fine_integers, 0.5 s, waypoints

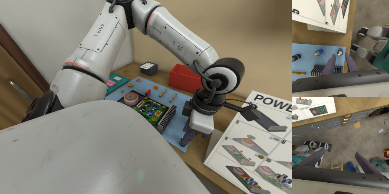R 275 -417 216, 0 0 -100, 0 -100 0, 128. L 341 138 80, 0 1 -100, -83 -55 0, 39. Base. Head 58 42. Camera 116 70 440, 40 63 -67, 84 -54 0
27544,-41680,21591,31408,23,-8,12800,34122,13800,8022,-27598,14864,126,3910,0,0,0,10038,7330

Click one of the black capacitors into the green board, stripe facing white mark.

27503,-41606,21644,31420,23,0,12800,34316,13368,6722,-27656,14893,-21,3910,-2,-3,-4,10018,7326
